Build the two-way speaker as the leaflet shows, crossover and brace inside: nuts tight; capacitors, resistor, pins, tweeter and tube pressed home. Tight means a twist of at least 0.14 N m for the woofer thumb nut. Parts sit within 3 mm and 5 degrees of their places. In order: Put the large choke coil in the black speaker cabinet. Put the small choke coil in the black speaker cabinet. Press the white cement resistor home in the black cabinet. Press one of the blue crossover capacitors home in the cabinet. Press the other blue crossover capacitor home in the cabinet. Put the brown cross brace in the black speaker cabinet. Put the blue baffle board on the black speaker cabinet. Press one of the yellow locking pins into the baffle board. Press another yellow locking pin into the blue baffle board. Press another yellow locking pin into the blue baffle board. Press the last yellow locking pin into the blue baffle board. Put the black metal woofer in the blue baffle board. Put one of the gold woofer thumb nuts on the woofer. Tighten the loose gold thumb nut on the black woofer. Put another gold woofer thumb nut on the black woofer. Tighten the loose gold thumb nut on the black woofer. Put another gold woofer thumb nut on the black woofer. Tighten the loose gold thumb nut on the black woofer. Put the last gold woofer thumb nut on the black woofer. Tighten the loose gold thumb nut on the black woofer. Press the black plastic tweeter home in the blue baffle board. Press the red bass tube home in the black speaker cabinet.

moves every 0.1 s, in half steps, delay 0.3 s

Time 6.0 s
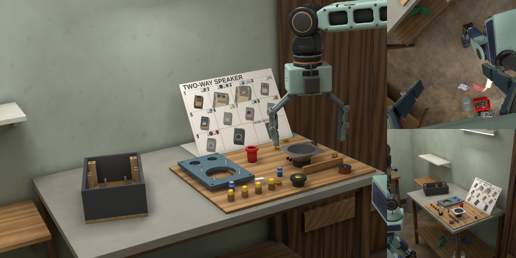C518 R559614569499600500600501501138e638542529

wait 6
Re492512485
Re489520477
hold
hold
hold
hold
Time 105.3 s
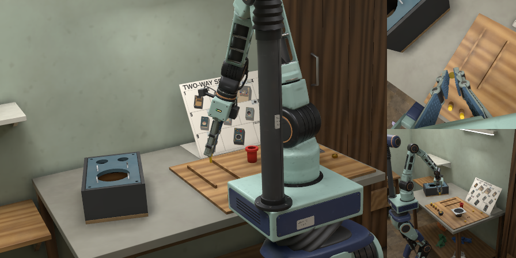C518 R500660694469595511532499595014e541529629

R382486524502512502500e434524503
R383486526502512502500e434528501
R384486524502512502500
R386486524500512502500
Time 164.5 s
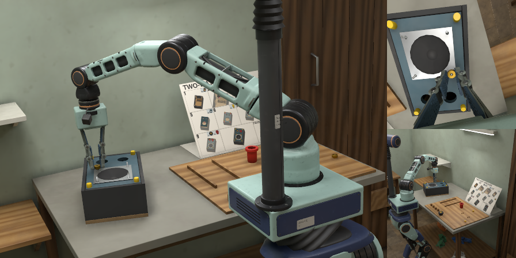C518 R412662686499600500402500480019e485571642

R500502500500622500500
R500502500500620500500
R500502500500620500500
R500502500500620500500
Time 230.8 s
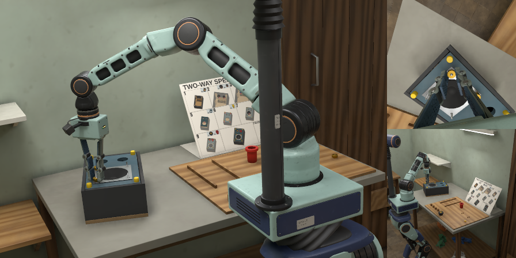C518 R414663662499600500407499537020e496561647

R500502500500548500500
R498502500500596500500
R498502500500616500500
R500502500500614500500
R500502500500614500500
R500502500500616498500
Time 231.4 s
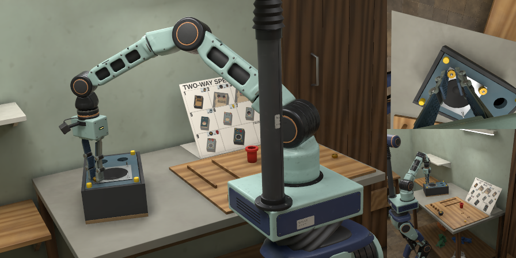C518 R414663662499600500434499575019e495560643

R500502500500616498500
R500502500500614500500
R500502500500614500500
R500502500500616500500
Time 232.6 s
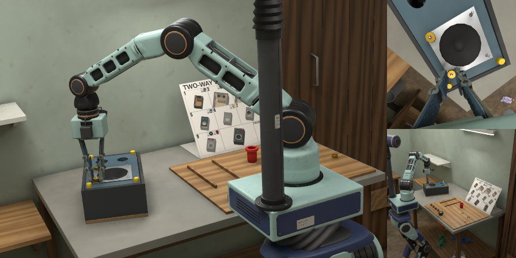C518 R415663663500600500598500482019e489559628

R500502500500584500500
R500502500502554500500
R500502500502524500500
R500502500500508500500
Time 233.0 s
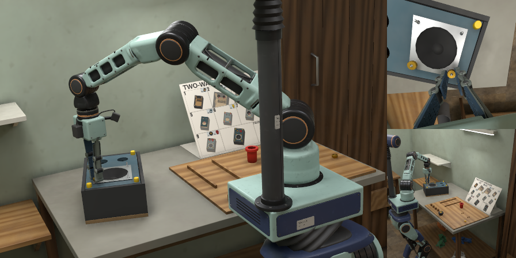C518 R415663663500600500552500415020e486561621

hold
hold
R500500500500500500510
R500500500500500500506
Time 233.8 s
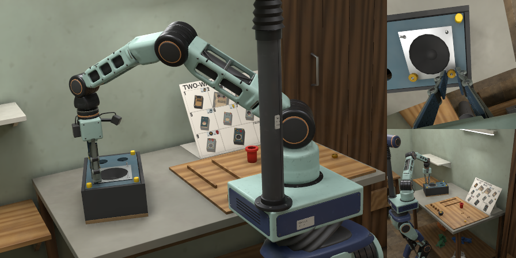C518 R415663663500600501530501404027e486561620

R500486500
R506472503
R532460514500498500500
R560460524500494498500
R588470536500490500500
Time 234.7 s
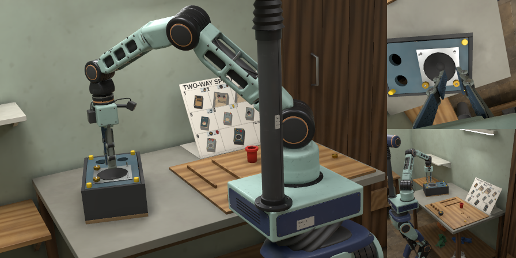C518 R429655669499600501535501406027e494551620

R611514545500486498500
R613514547500486498500
R613514547500486498500
R613514547500486500503
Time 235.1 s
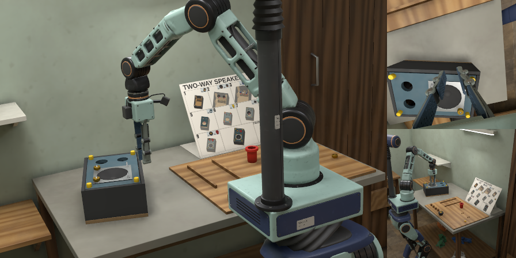C518 R457657680499600500546500411030e509540625

R613514547500486500500
R611514545500488498500
R613514547500488498500
R612514547500486498500
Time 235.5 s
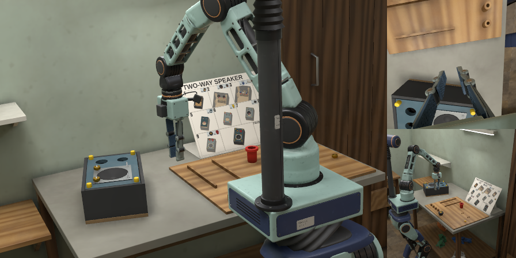C518 R479659689499600500554500416033e517537629

R610514547502486500500
R612514547502486500500
R612514547500486498503
R611514545500486498500
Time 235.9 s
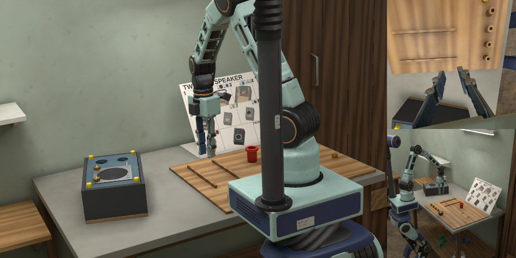C518 R507663700500600500564500423033e527535637

R611514545502488498500
R612512547502488500500
R614514549502486500500
R613514547500486498500
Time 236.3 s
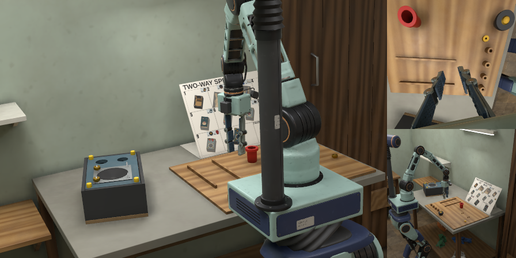C518 R531666710500600500571500430036e534536645

R611514545500486498500
R612514547502486498500
R612514547502486500503
R613512547502486500500
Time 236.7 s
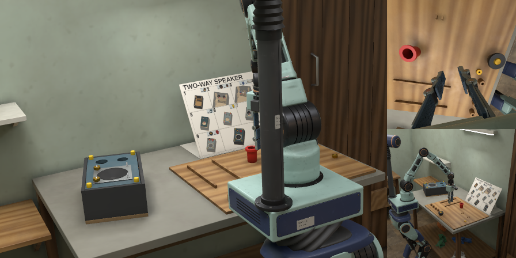C518 R553669719500600499577499436036e540539653

R615514547502486498500
R612514547502486498500
R612516547502486498500
R609518545502488500500
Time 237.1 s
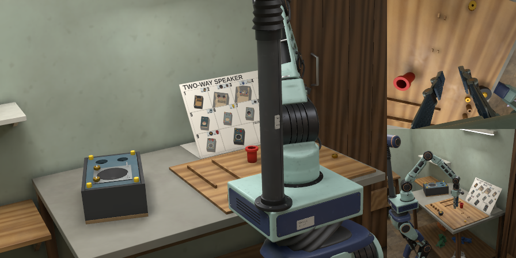C518 R577672729500600499584500445039e551545664

R609522545502488500500
R594528537502488500500
R571530529502490498500
R543528518
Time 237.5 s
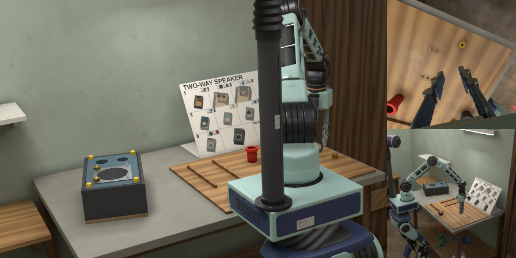C518 R605676740500600499589500455039e568558676

R519522509
R507512505502500500500
hold
R500500500
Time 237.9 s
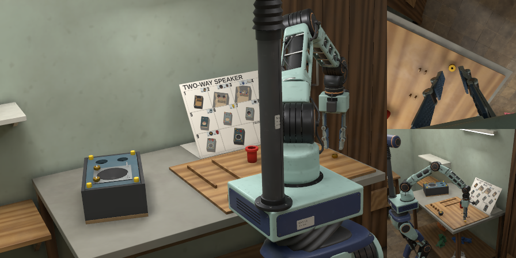C518 R615682744501600499591499459039e574565680

hold
R498502500
R500514500
R500528498
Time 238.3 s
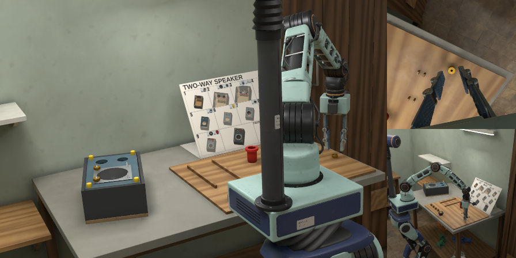C518 R616683744500600500591500459039e575566681

R500532500
R500528500
R500516500
hold
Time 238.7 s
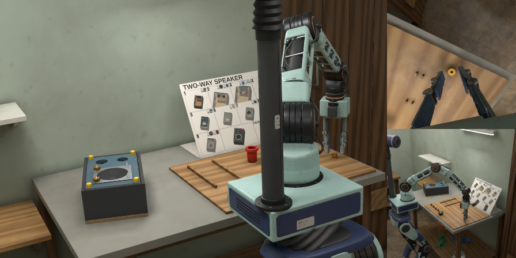C518 R616687744501600500591500459039e575568682

R498500500
R498500500500500500469
hold
hold
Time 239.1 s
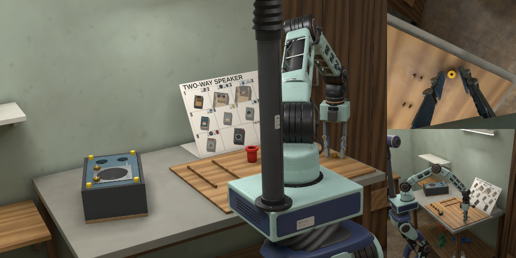C518 R616689744501600500591500459039e576569683

hold
hold
hold
hold
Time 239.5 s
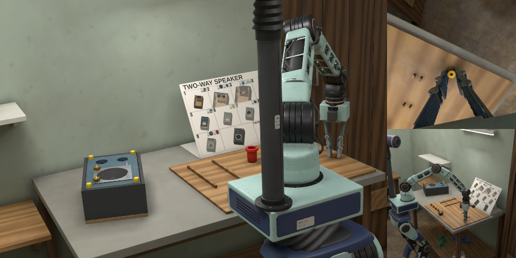C518 R615689744501600500591500459020e576569683

hold
R500486500500498500500
R494470497500494500500
R470454490500478500500
R441446482500460500500
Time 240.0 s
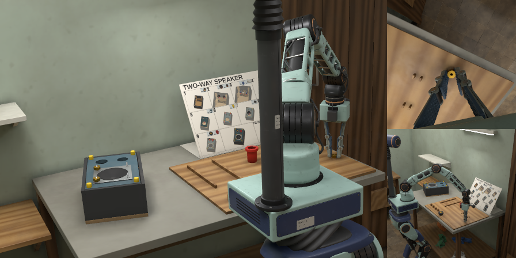C518 R615688744500600500591500459019e576569682

R416448473500442498500
R397458468498428500500
R386472465498422500500
R386478463498420500500
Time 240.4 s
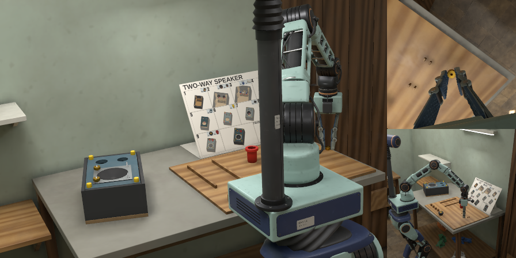C518 R607679741501600501598499480019e572561678

R384480464498418500500
R382480464498416500500
R384482464498418500500
R384482464498420500500
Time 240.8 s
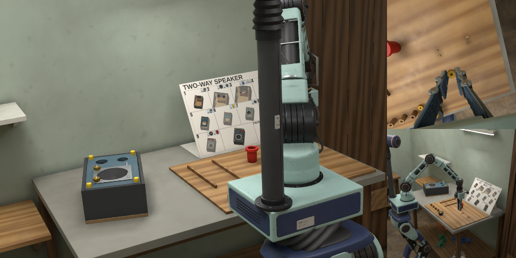C518 R582673734501600501592499538019e564548668

R384482466498420500500
R382480464498418500500
R384482464498418502500
R386482463498420502500
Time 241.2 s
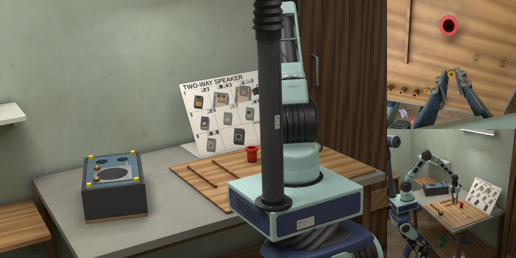C518 R557669726501600501553498585019e557541659

R384482466498420502500
R386482465500420500500
R382480464500418500500
R382480464500418500500
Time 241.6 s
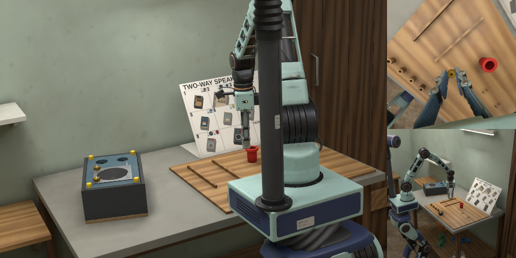C518 R531664719501600501494499600019e552538654

R384482466498418502500
R384482466498418502500
R384482464498418500500e465510509
R382480464500418500500
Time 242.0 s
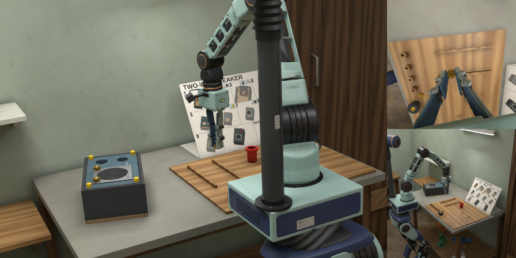C518 R505660711501600501437499578019e547537652

R382482464500420502500
R382482466500418502500
R384482466498418502500
R384482464498420502500
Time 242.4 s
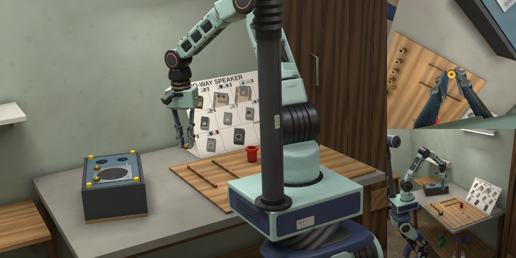C518 R477656702500600501402500519019e537541655

R386486465500422502500
R393492468500426502500
R407502472500434502500
R428510478500450502500
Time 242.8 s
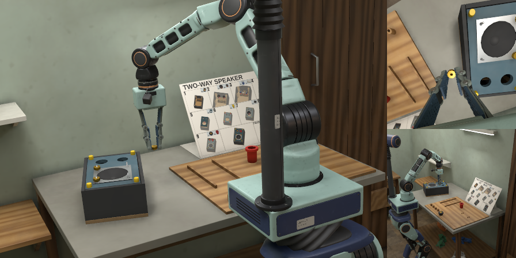C518 R455652695500600500406500466019e529546659

R456516486500468502500
R479518493500484502500
R494512497
hold
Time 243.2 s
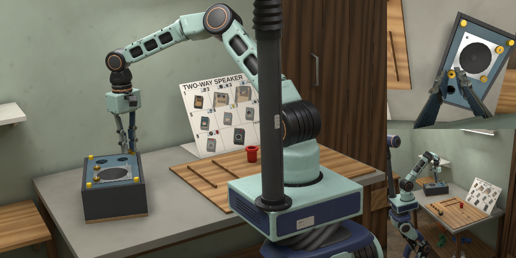C518 R436653690499600500431499428019e516557663

R500500502500500500500
hold
hold
R500510500
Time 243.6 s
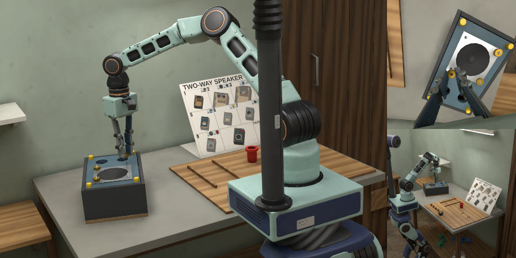C518 R435655689498600500433499426019e516558664

R500520500
R500526500
R500526500
R502524500
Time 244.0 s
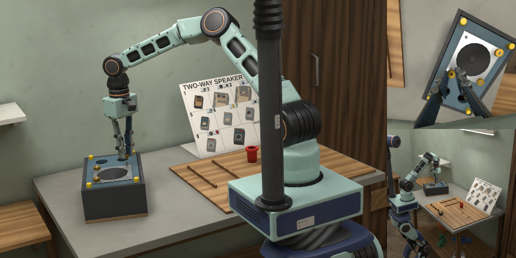C518 R435657689499600500433499426019e515558664

R500520500
R500510500
R500502500500500502500
hold
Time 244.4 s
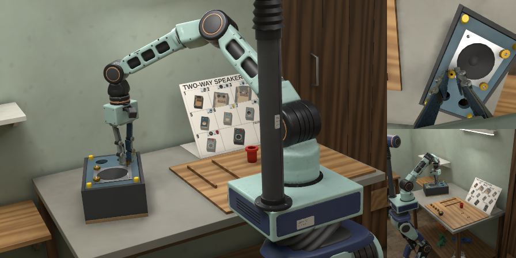C518 R435662689499600500433499426019e514560665

hold
R498502500500550500500
R498502500500600500500
R498502500500618500500
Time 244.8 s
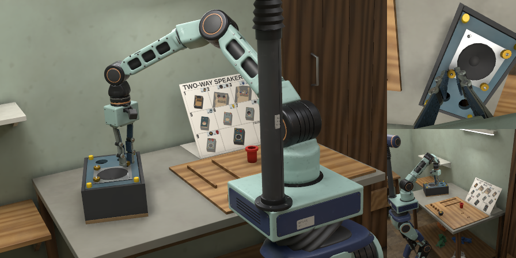C518 R435662689498600500433499426019e514560665

R498502500500618500500
R498502500500620500500
R498502500500620500500
R498502500500622500500
